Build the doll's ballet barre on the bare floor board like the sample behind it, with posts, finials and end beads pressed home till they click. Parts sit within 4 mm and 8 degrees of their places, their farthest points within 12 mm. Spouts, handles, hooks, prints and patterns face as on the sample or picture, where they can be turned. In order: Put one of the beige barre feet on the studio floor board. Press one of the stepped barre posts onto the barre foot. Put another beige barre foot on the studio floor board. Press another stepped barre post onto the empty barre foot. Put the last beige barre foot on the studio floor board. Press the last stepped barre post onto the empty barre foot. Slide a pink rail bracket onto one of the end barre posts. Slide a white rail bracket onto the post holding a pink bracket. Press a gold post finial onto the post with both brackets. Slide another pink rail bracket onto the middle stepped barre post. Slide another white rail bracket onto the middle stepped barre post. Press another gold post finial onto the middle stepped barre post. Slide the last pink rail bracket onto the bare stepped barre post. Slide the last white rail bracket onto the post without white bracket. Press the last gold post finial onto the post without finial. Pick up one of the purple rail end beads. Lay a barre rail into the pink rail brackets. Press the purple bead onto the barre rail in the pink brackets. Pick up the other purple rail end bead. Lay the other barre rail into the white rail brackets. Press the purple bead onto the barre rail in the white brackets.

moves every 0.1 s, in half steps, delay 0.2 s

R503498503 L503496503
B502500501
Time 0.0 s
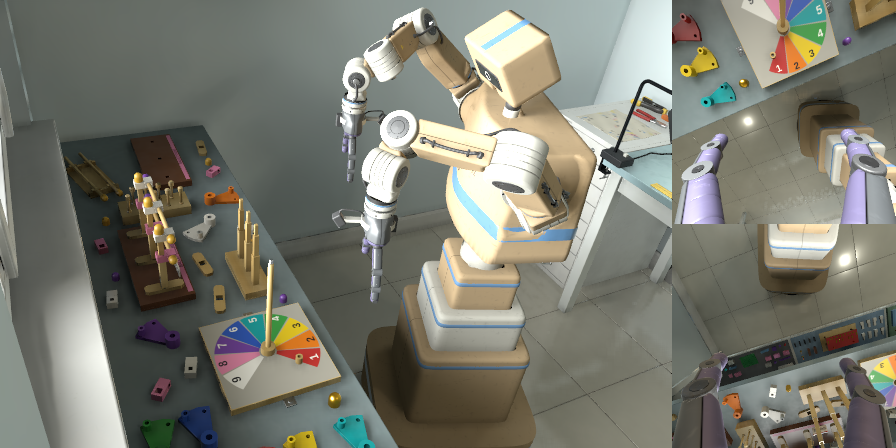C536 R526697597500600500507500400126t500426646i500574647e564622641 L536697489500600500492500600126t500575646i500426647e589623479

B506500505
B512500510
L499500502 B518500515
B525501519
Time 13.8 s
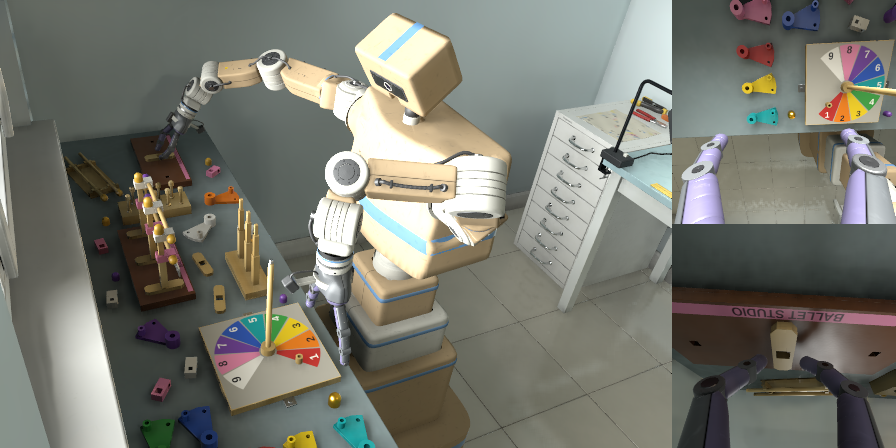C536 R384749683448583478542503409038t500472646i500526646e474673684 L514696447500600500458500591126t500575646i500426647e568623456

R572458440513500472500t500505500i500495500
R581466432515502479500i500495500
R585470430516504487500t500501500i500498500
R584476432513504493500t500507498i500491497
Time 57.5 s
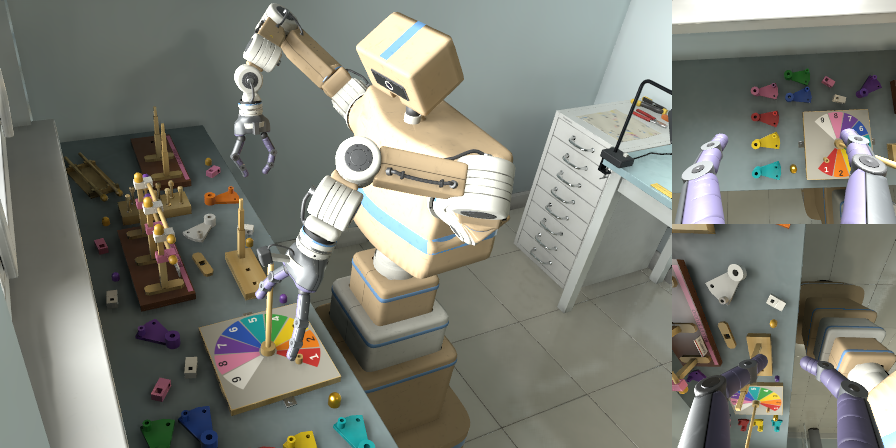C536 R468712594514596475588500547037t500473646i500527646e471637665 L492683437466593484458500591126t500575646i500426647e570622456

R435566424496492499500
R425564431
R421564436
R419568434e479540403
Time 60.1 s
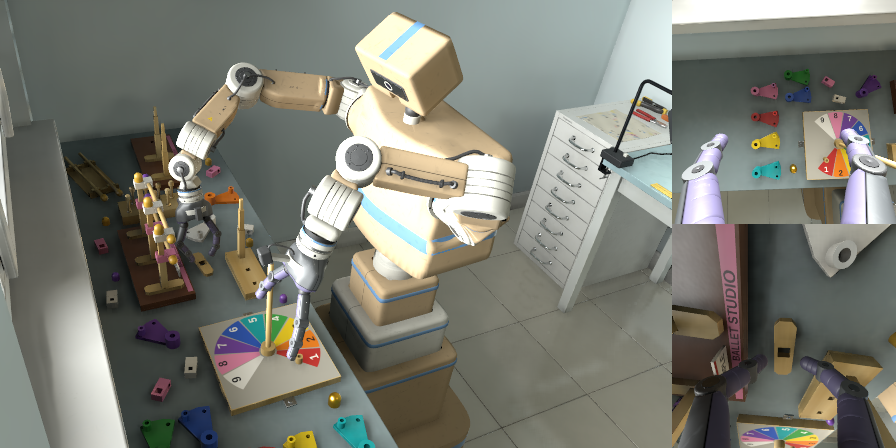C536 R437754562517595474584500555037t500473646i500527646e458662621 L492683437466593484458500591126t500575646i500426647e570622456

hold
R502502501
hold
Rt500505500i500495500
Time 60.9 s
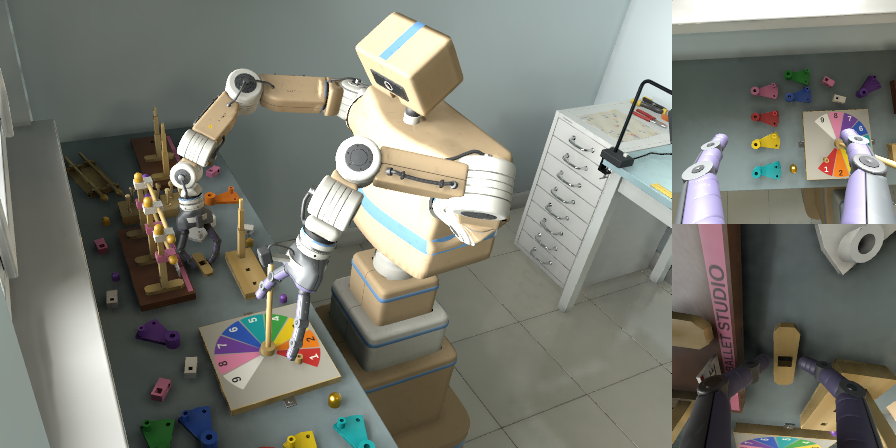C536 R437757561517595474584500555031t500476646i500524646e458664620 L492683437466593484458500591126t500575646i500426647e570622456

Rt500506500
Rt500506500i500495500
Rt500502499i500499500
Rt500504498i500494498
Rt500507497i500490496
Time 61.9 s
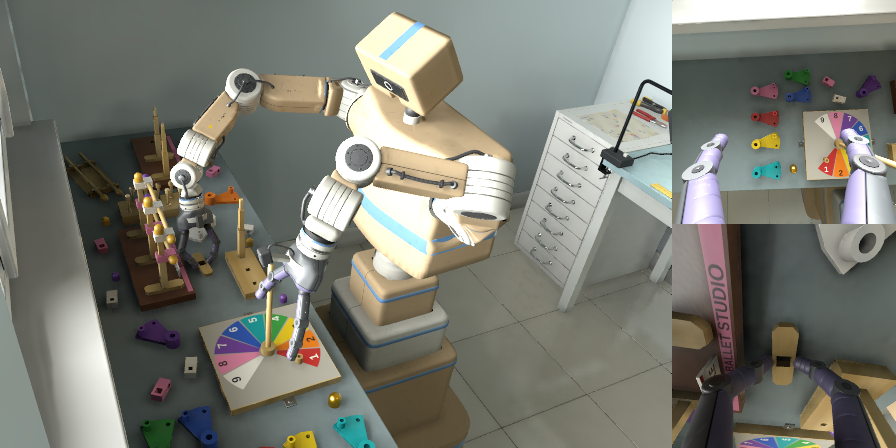C536 R437757561517595474584500555021t500480646i500518646e457664620 L492683437466593484458500591126t500575646i500426647e570622456

R502488504
R502474504500502500500
R500454510500510500500t500507498i500490497
R495442519503522500500t500504499i500494498
R490436531503540500500i500495498
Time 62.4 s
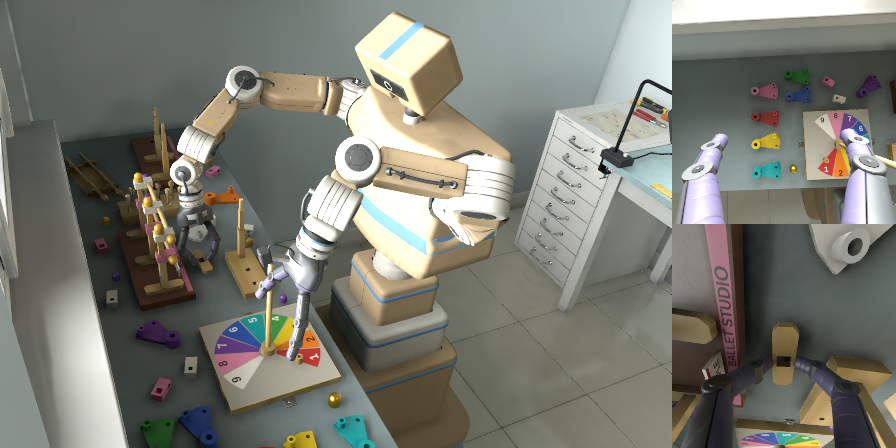C536 R437754561516595474585500553021t500481646i500518646e457663621 L492683437466593484458500591126t500575646i500426647e570622456

R486432543504556501500
R480434553502568501500
R479438555500572500500t500505498i500493498
R482448547498562499500t500506498i500491497e510474554
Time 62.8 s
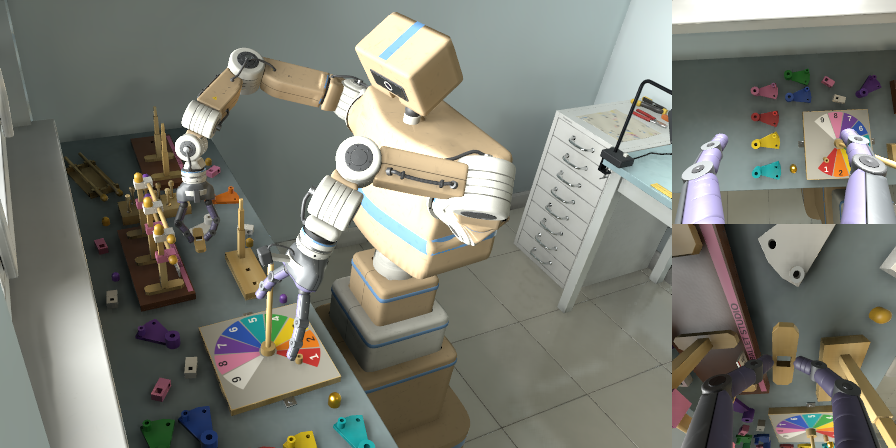C536 R434740568506596472597500522022t500480646i500519646e457655631 L492683437466593484458500591126t500575646i500426647e570622456

R487456538497550500500t500507498i500490497e510480539
R491468526497536500500t500508498i500489497
R495480519498524499500t500507498i500490497
R498490509t500504499i500494499
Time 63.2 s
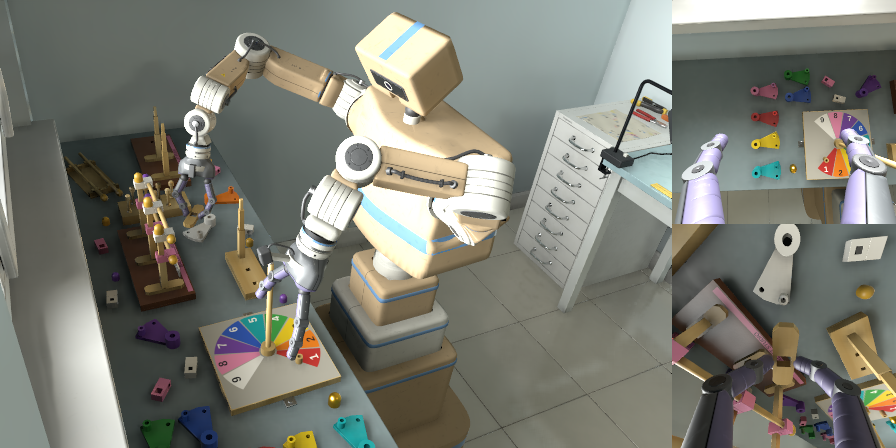C536 R430730578493595470598501479022t500481646i500519646e459650645 L492683437466593484458500591126t500575646i500426647e570622456

Rt500503499
hold
R503498503i500494498
B500499500
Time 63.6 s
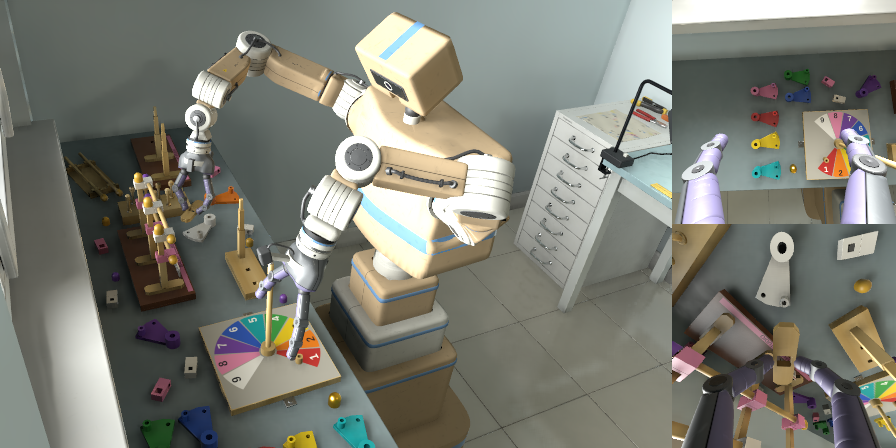C536 R429729579492595470596500472022t500480646i500519647e460649648 L492683437466593484458500591126t500575646i500426647e570622456

B501493501
B501480501
B500466501
B500454501
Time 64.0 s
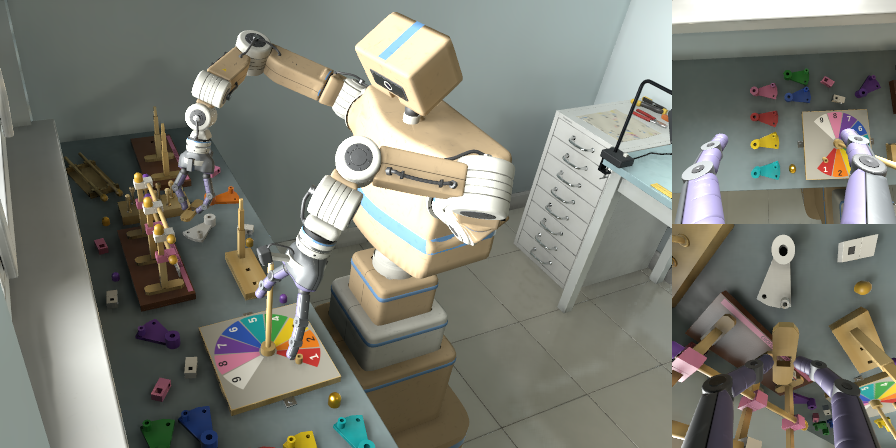C536 R428728581492595471596500473022t500480646i500519646e459649649 L492683438466593485458500591126t500575646i500426647e570622457

B500445501
B500441501
B501439501
B501442501
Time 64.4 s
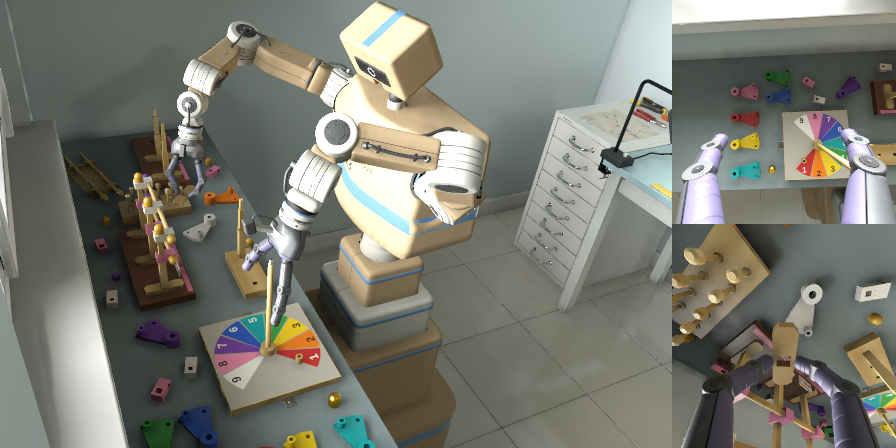C536 R419729600492595470596500473022t500480646i500519646e451649665 L483683458466593484458500591126t500575646i500426647e562622474

B500448501
B500458501
B500472501
B500485501
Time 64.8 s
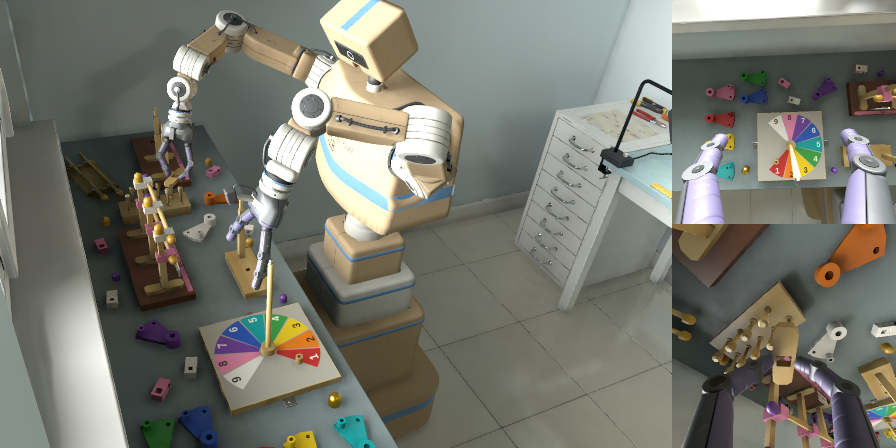C536 R409729621492595470596499473022t500480646i500519646e441649687 L473683479467593484457500590126t500575646i500426647e552622496

hold
hold
hold
hold
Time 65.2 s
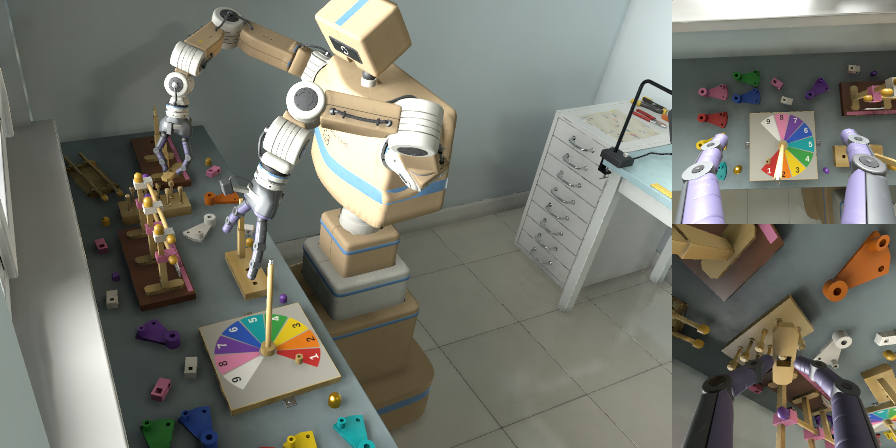C536 R407729625492595470596500473022t500480646i500519646e437649693 L471683483466593484457500590126t500575646i500426647e549622503

hold
hold
hold
R507488516500504500500
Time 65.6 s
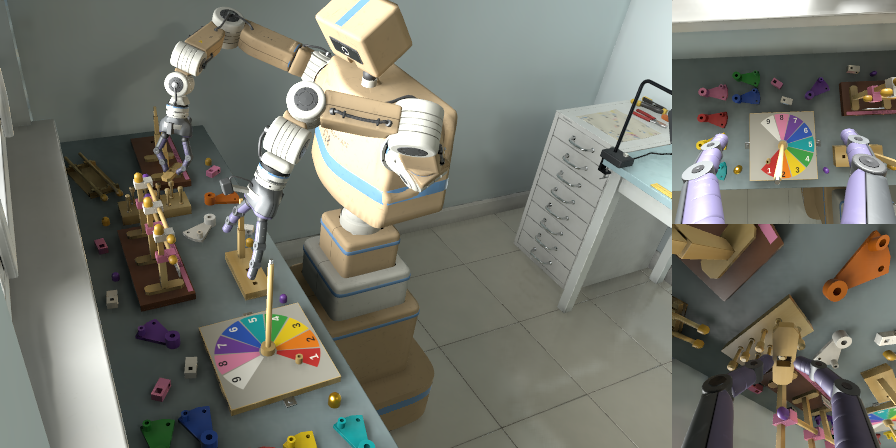C536 R407729625492595470596500473022t500480646i500519646e437649693 L471683483466593484457500590126t500575646i500426647e549622503

R512478536500508500500
R517464558500512500500
R523454576501514498500
R526448585501516498500i500493498
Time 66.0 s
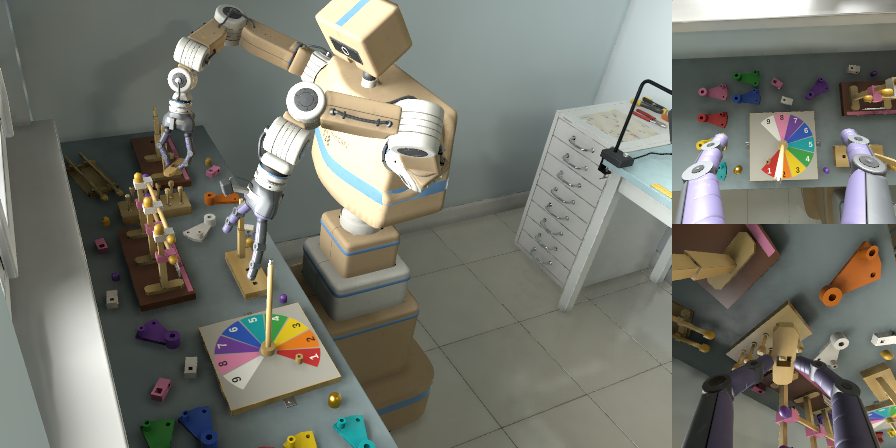C536 R408726630491595471595500470022t500480646i500519646e438649697 L471683483466593484457500590126t500575646i500426647e549622503

R528448590504518498500t500505498i500492497
R528446592504520498500t500506498i500491497e544478567
R528448590503518497500t500507498i500490496e546482563
R524450591501520498500t500508498i500489496e543500561
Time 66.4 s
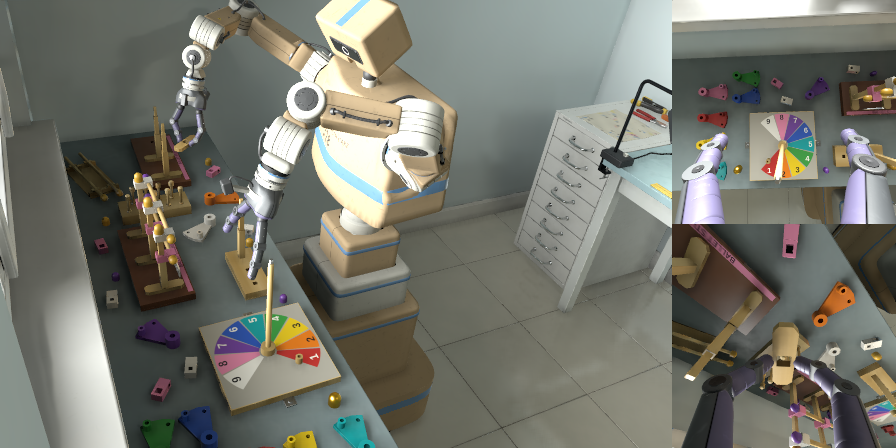C536 R414714651487595473590500456022t500480646i500519646e448645717 L471683483466593484457500590126t500575646i500426647e549622503

R520454596503522500500i500487495e541508557
R506466600504524498500t500509497e545500549
R490480600504526498500i500488496e547492544
R470504591501528498500e533500529
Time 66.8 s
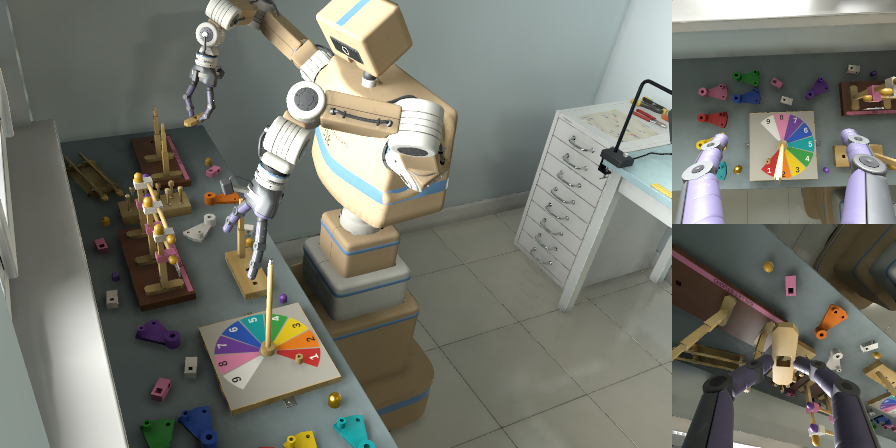C536 R418706668484596476583500444021t500480646i500518646e455646728 L471683483466593484457500590126t500575646i500426647e549622503

R453524583502528501500e515510517
R438544570502524501500e493526505
R430554557502522501500e479526494
R429560546502522501500e473522486
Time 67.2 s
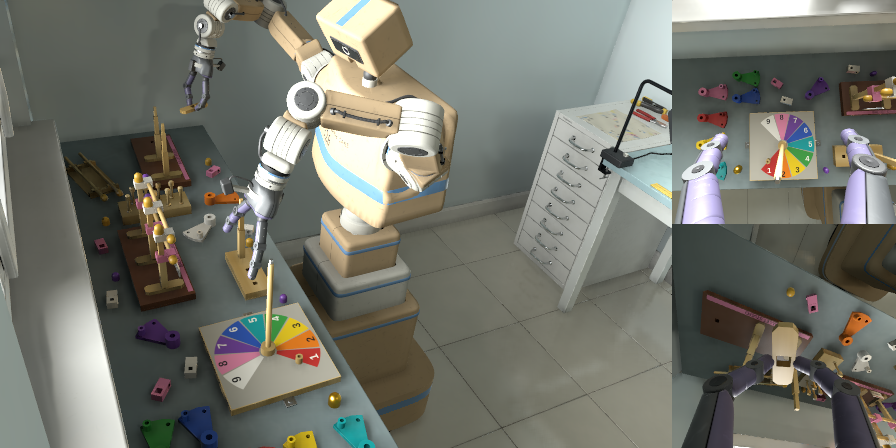C536 R410708687480596479571499429021t500480646i500518646e463647736 L471683483466593484457500590126t500575646i500426647e549622503

R429560540503520503500e470520480
R426564540502520504500e465522474
R424564539502520504500e462530471
R424564539501520506500e460532467
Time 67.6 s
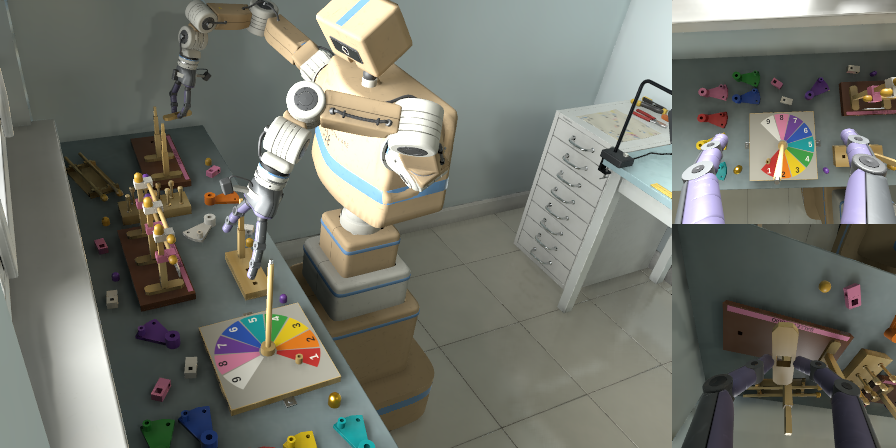C536 R394722696478596482560499420021t500480646i500518646e458653734 L471683483466593484457500590126t500575646i500426647e549622503

R430566536499518504500e459532462
R434568534499518504500e459532456
R440566529500516503500e455540453
R460554521500510503500
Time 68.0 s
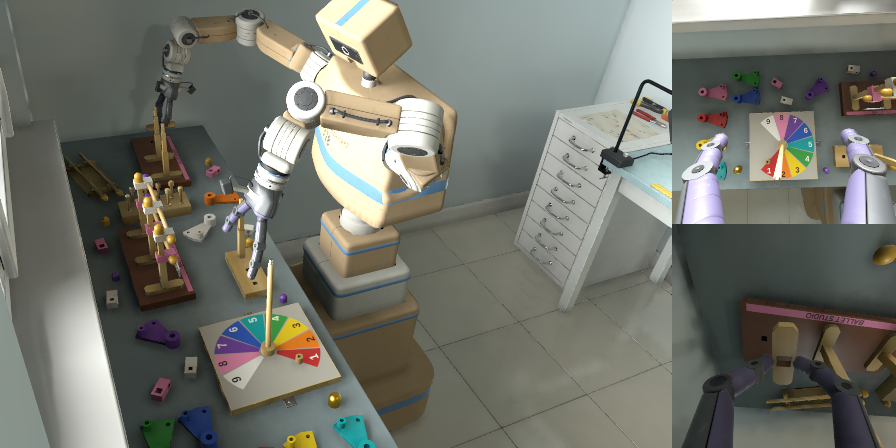C536 R379736704474596485548499412021t500480646i500518646e450659727 L471683483466593484457500590126t500575646i500426647e549622503

R480540512500506503500
R492518504
R500504500t500506498i500492497
Rt500503499i500495499
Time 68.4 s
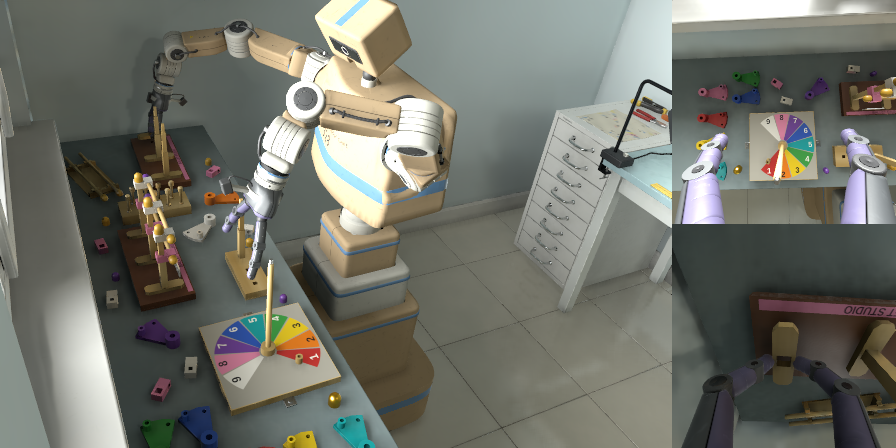C536 R371747708473595487542499409021t500480646i500518646e444665720 L471683483466593484457500590126t500575646i500426647e549622503

hold
hold
hold
hold
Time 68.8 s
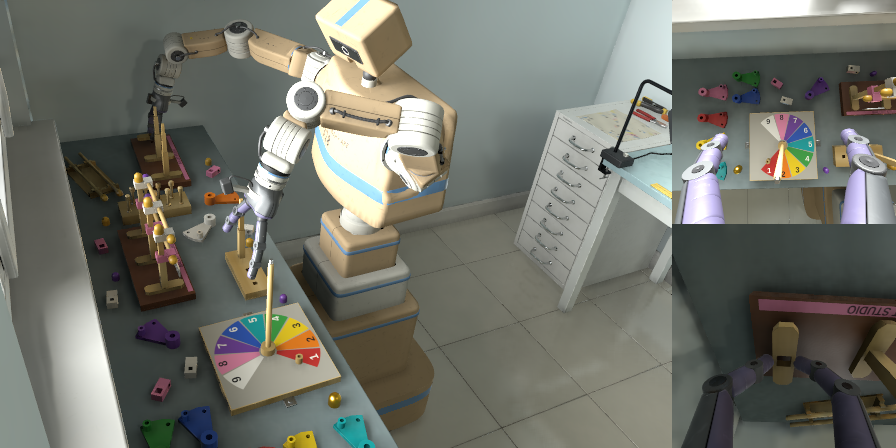C536 R371748708472595487542500409022t500480646i500519646e444666720 L471683483466593484457500590126t500575646i500426647e549622503

R504496498
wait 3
R506500499502500501500
R506504499
R506504499
